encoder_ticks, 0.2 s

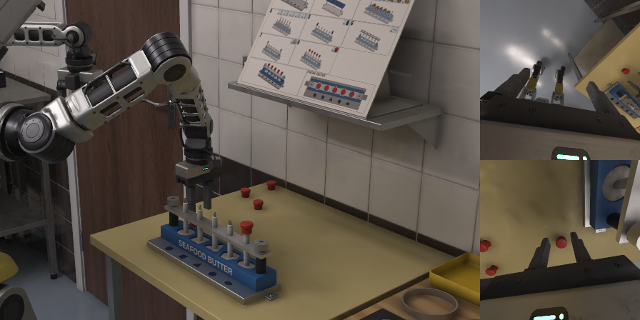R joints -33 134 -3 108 -57 43 127, 384 -397 60, 1 0 -100, -93 36 -1, 40. L joints 118 5 -96 82 -62 90 -104, 401 -48 248, 0 0 -100, 0 -100 0, 110. Torso joints 434. Base. Camera -1106 -1205 757, 86 40 -32, 43 -90 0
1673,3571,2017,3275,1399,2540,3495,40,3388,2102,956,2985,1340,3078,868,110,434,0,0,2048

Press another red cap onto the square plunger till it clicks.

1620,3568,2093,3274,1357,2553,3554,40,3388,2103,956,2985,1341,3078,869,110,434,0,0,2048
